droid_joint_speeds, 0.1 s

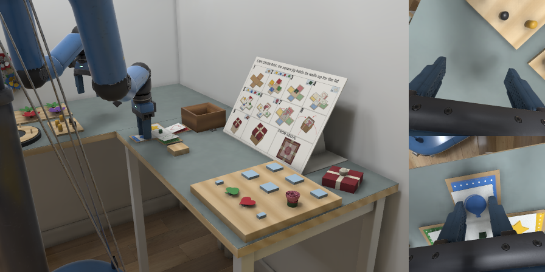R joints -42 11 78 0 -88 56, 394 66 18, 0 0 -100, 24 97 0, 37. L joints 29 -4 115 0 -111 -15, 361 374 128, 0 0 -100, -25 97 0, 94. Torso joints 752. Base. Camera -368 -1041 533, 64 67 -37, 71 -70 -3

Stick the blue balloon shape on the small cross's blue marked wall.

[0.00, -0.03, 0.13, 0.00, -0.10, 0.00, 0.61, 0.00, 0.00, 0.00, 0.00, 0.00, 0.00, 0.00, 0.000, 0.000, 0.000, 0.00]
